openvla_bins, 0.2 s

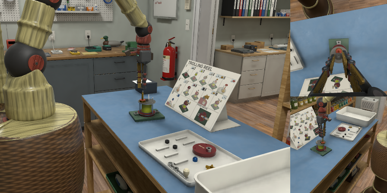R -11 -60 1433, -2 95 30, -32 -29 90, 25. Camera 553, 2 -95 -30

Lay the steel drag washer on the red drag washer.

127 129 128 128 128 128 38
